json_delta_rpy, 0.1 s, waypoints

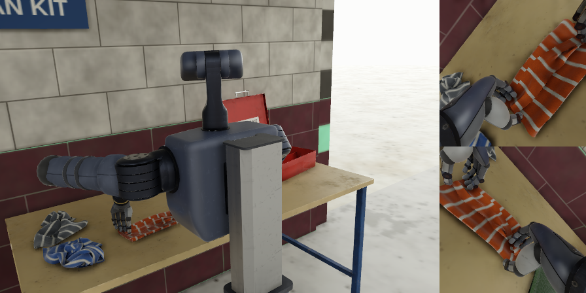R 521 -113 31, -1 0 -100, 97 22 -1, 37, tips 15 21 124, 21 73 125, 4 72 125, -13 73 121, -28 75 109. L 558 102 25, -24 6 -97, -95 21 25, 36, tips 15 -21 124, 21 -72 126, 5 -73 125, -12 -73 121, -28 -75 109. Base. Camera -733 539 697, 79 -56 -25, -58 -81 -4

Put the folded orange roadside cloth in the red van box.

{"right": {"position": {"x": 0.3, "y": 0.0, "z": 0.1}, "thumb": {"thumb_x": 0.1, "thumb_y": 0.1, "thumb_z": -0.1}, "index": {"index_x": -0.1, "index_y": 0.6, "index_z": 0.5}, "middle": {"middle_x": 0.0, "middle_y": 0.1, "middle_z": 0.0}, "ring": {"ring_x": -0.1, "ring_y": 0.0, "ring_z": 0.3}, "little": {"little_x": 0.1, "little_y": -0.7, "little_z": -0.2}}, "left": {"position": {"x": -15.4, "y": 0.3, "z": -0.1}, "rotation": {"roll": 0.0, "pitch": 0.1, "yaw": 0.0}, "thumb": {"thumb_x": -0.3, "thumb_y": 0.2, "thumb_z": 0.1}, "index": {"index_x": -0.6, "index_y": -0.9, "index_z": -0.2}, "middle": {"middle_x": -0.8, "middle_y": 0.7, "middle_z": 0.2}, "little": {"little_x": 0.1, "little_y": -0.1, "little_z": 0.0}}}
